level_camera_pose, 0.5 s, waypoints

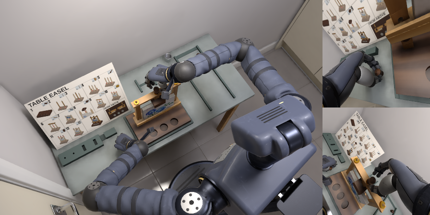R -6 1053 531, 0 100 -1, -87 1 50, 30, tips 15 24 124, 24 69 125, 6 69 125, -10 42 64, -21 39 58. L -151 1377 381, 0 100 1, 81 0 -58, 17, tips 16 -31 124, 24 -63 125, 7 -63 125, -10 -43 56, -22 -42 51. Base. Camera 1405, 1 92 39, 100 -1 0
R498763383500600499413501550030t500500500i500500500m500500500r500500500l500500500 L462844345500600501581500442017t500500500i500500500m500500500r500500500l500500500 B500500500

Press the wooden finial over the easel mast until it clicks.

R499761382500600500413500550024t500505500i500496500m500495500r500499501 L462844345500600501581500442002t501489497i499505498m500505498l501501501
